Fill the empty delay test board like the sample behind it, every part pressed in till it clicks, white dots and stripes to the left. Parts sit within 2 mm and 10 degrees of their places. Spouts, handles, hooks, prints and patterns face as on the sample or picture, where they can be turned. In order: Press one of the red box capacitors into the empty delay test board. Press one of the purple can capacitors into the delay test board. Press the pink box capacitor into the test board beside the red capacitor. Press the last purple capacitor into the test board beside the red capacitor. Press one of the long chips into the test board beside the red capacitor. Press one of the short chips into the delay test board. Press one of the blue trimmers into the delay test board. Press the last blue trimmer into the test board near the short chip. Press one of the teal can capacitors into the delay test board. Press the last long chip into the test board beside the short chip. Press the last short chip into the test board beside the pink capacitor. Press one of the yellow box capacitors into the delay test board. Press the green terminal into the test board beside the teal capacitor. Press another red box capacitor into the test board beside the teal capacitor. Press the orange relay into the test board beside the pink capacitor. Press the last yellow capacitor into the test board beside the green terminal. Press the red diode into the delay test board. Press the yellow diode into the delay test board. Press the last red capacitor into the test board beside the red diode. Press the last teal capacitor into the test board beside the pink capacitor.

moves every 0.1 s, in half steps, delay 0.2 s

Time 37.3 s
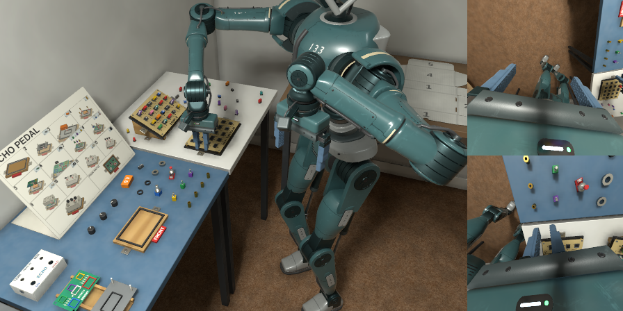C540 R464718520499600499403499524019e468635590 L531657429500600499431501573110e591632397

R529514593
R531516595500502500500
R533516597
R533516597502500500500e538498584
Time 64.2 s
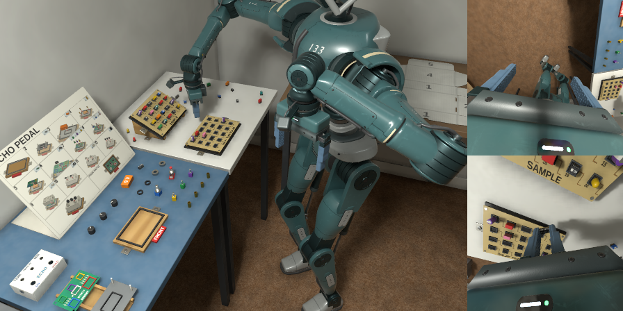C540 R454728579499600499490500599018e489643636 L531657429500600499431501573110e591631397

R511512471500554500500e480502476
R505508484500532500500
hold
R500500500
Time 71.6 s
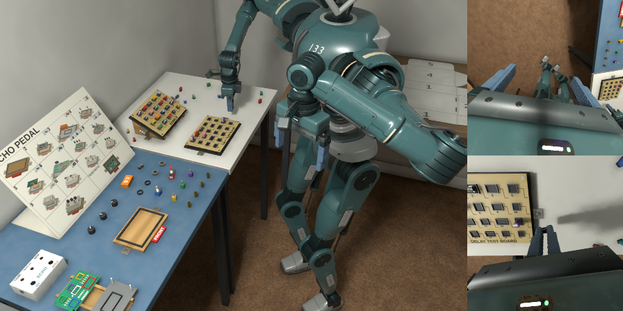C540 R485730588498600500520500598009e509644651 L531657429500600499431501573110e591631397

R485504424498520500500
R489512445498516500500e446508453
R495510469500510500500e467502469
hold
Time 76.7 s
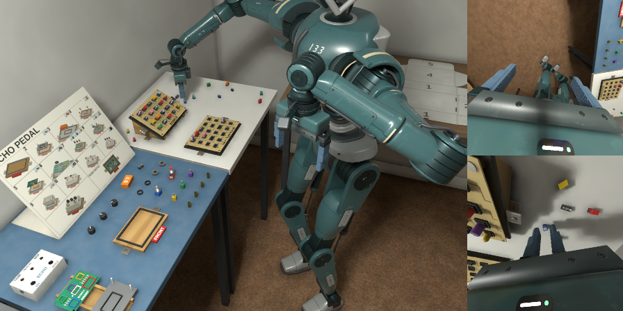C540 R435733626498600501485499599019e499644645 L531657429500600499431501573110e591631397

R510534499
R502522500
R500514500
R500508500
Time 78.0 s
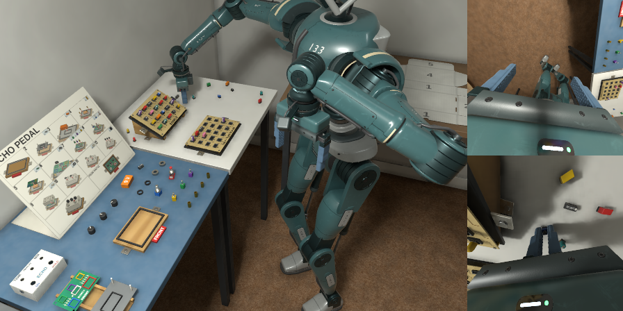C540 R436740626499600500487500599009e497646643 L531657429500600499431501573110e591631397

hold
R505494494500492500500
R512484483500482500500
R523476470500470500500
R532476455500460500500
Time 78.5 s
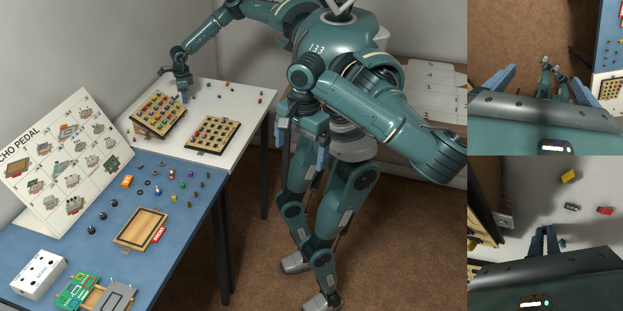C540 R437740625499600500483500598008e498645644 L531657429500600499431501573110e591631397

R539478445500456500500
R542482442500456500500
R542484440500454498500e504488504
R542486440500454498500
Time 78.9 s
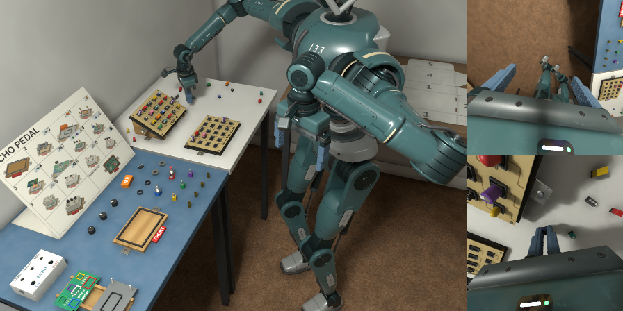C540 R444735615499600500455499589008e502644647 L531657429500600499431501573110e591631397

R542486438500454500500
R544488438502456500500
R542490440502456500500
R540492439500454500500
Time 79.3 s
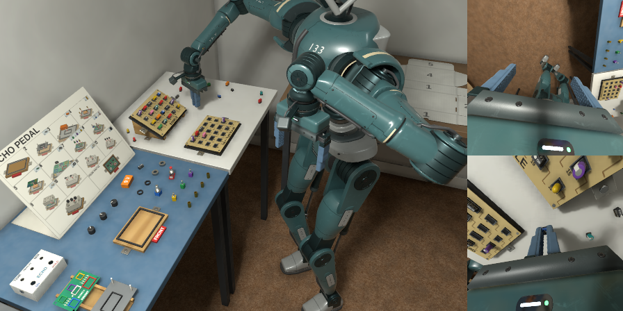C540 R452732604499600500430499572008e502642647 L531657429500600499431501573110e591631397

R537496447500458500500
R530502459500464500500
R519504474500476500500
R507504489
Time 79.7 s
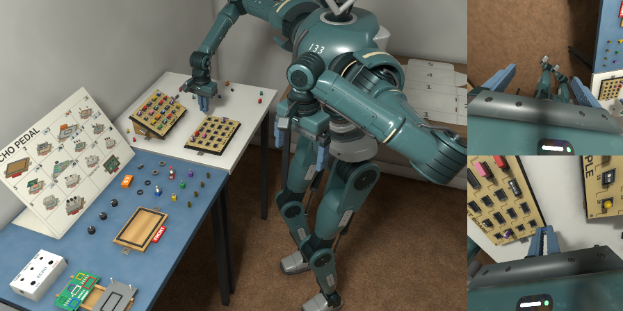C540 R462730590498600501409497542008e499643645 L531657429500600499431501573110e591631397

R502502496498498498500
hold
R500500500500500500500
R502502502500502500500
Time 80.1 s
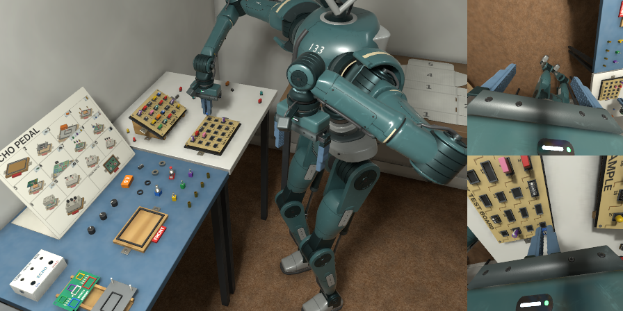C540 R464731587498600500406498535008e498643644 L531657429500600499431501573110e591631397

R506508501498502498500
R508514501498502498500
R504518500498502498500
R500518500
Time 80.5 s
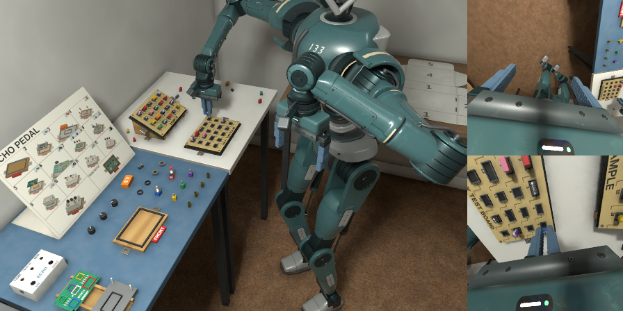C540 R464732588499600500407499536008e498643645 L531657429500600499431501573110e591631397

R500518498
R500518500
R500518500
R500520500
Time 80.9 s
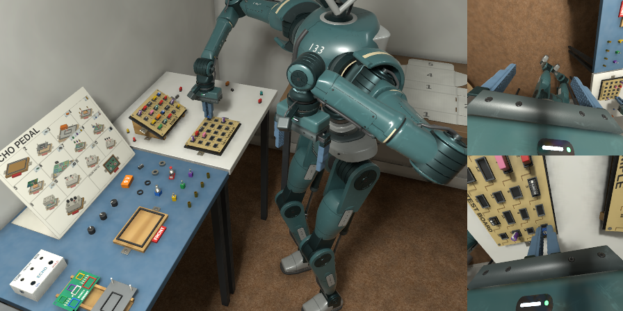C540 R465736587500600499407500537008e497645644 L531657429500600499431501573110e591631397

R500528500500500500500
R500524502
R500508502
R500500502
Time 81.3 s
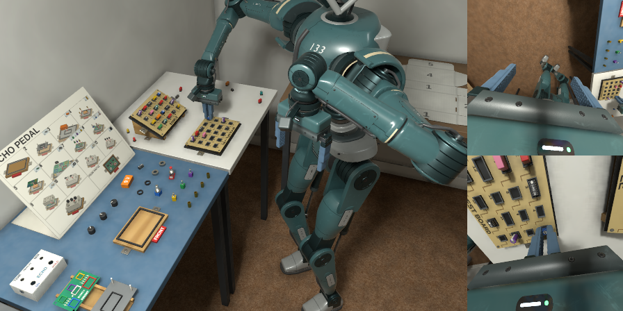C540 R464736587499600500407499537009e497645643 L531657429500600499431501573110e591631397

hold
hold
hold
hold
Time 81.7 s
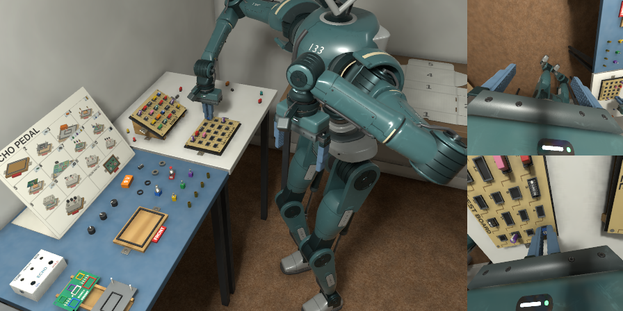C540 R464736587500600499407500537008e497645644 L531657429500600499431501573110e591631397

R500500500500500500511
hold
hold
hold
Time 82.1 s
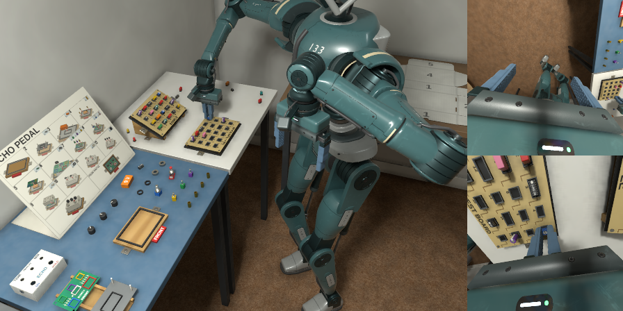C540 R464736587499600499407500537015e497645644 L531657429500600499431501573110e591631397

R502490504500494500500
R501472510500482500500
R502460526500472500500
R505460551502464500500
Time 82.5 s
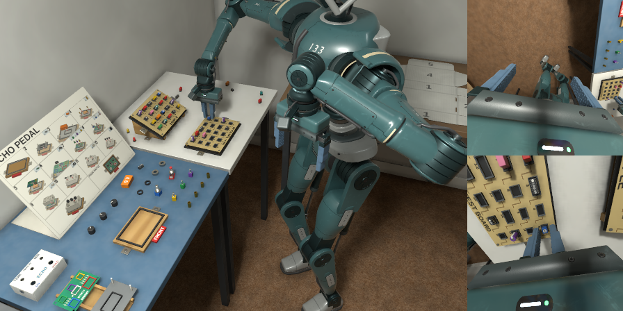C540 R465734588499600499405500531019e499644645 L531657429500600499431501573110e591631397

R508470569502458500500
R511482577502456500500
R511494581502456500500
R511502581502456500500
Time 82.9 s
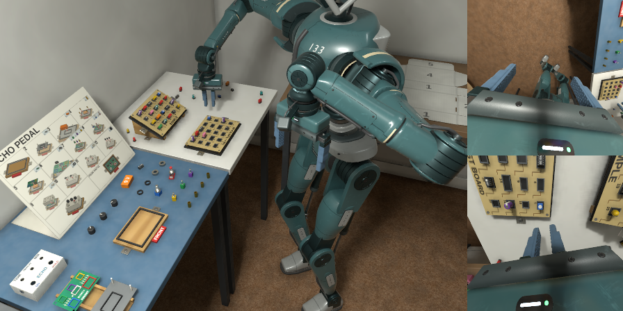C540 R466727602499600500400499503019e511642653 L531657429500600499431501573110e591631397

R511508579502456498500
R511512579502456500500
R511516577500458500500e549502511
R511518571500458500500e541506508
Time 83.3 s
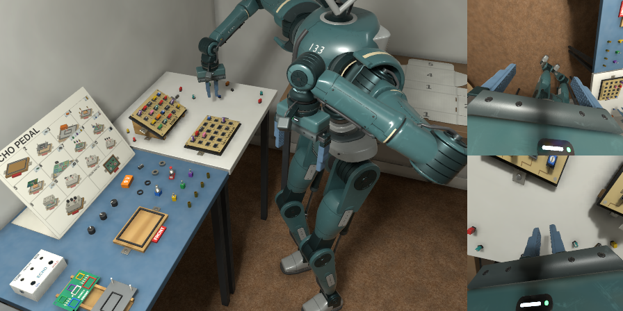C540 R469728619499600501404499471019e524641657 L531657429500600499431501573110e591631397

R509520559502460500500
R508522547502464500500
R505516531500476500500
R503508512500490500500
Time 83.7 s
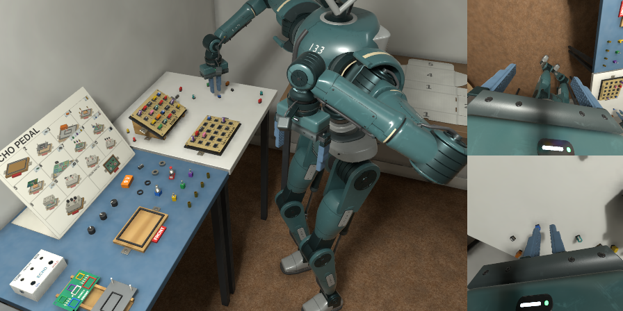C540 R471733631498600501417499444019e530642659 L531657429500600499431501573110e591631397

R502502502
hold
hold
R508516501498500500500
R516530503496500498500
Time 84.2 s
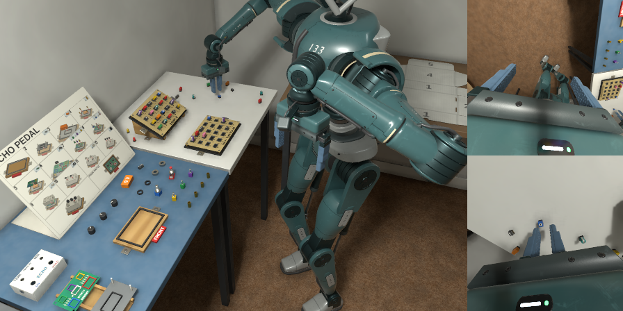C540 R471734633498600501419499441019e531642659 L531657429500600499431501573110e591631397

R514530503
R504520500
R502514500
R500510500
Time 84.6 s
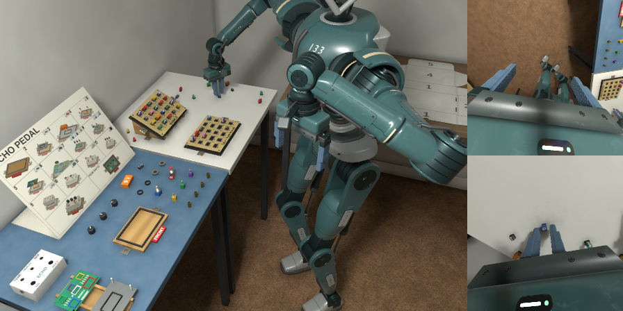C540 R473738634499600499419499441019e530642659 L531657429500600499431501573110e591631397

hold
hold
hold
R500500500500500500480
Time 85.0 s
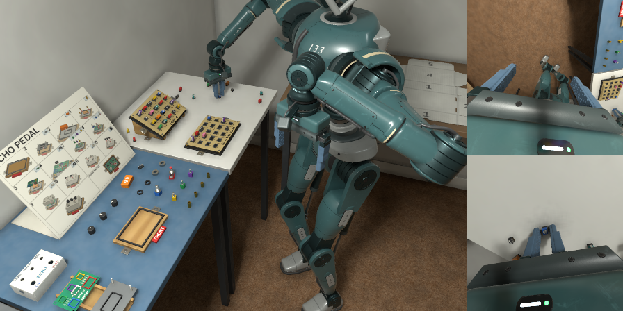C540 R473740634499600499419499441019e529642658 L531657429500600499431501573110e591631397

hold
hold
hold
hold
hold
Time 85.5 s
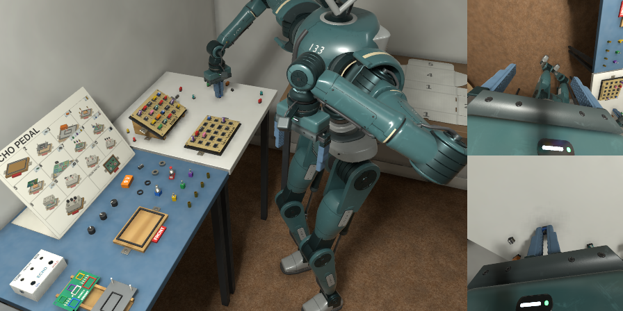C540 R473740634499600499419499441009e529642658 L531657429500600499431501573110e591631397

R499494488500506500500
R499484470500516500500
R497476447500524500500
R497476427500532500500
R496478415500536500500
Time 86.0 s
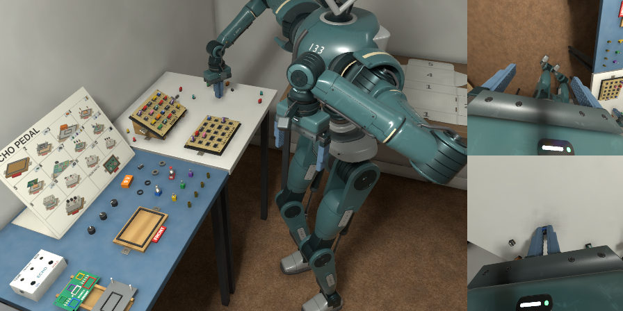C540 R473738629499600499415499447008e528642658 L531657429500600499431501573110e591631397

R494480409500536500500
R497482407500536500500
R497484405500536502500
R497486405500538502500
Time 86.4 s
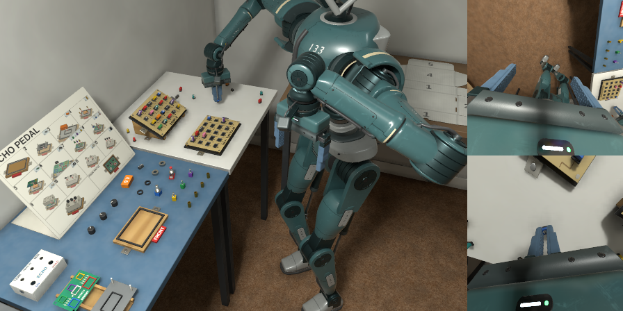C540 R472733611499600499404499471008e518642655 L531657429500600499431501573110e591631397

R497488405500538500500e423498463
R497488405500538500500e420496454
R497490405500538500500e422496451
R501494408500538500500e427502445
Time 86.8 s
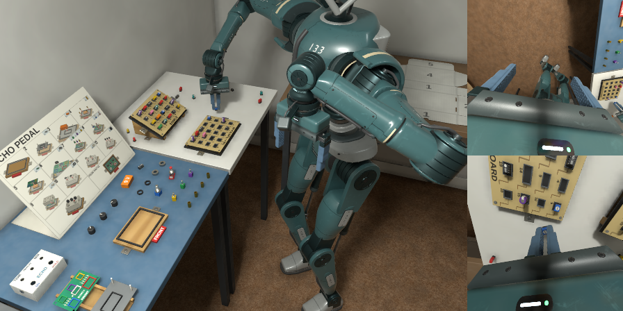C540 R472730591499600500400499498008e502642647 L531657429500600499431501573110e591631397

R498496409498538502500e431504439
R499502422498534502500
R500510440498528500500
R499512464500520500500
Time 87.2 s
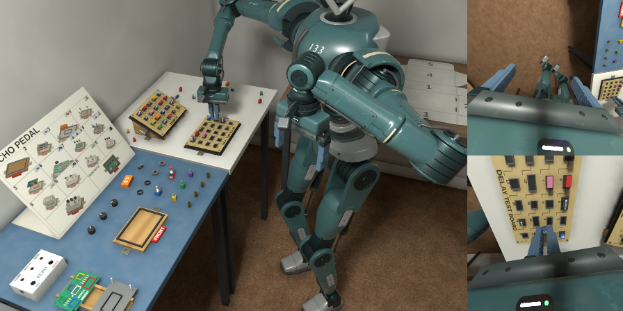C540 R471729572498600500403498525008e488643635 L531657429500600499431501573110e591631397

R499506486500510500500
hold
R500500500
hold
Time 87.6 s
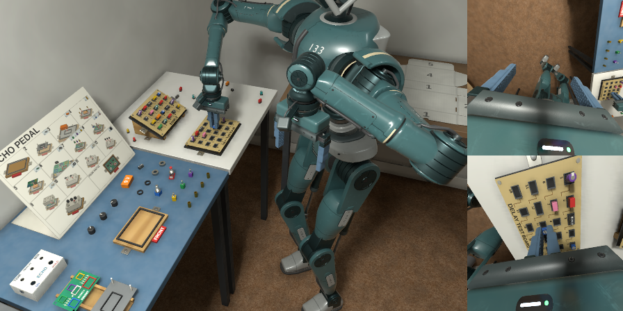C540 R471731565498600501407498536008e484644631 L531657429500600499431501573110e591631397

R502502500
R506508499498500498500
R506512499498502498500
R502516500
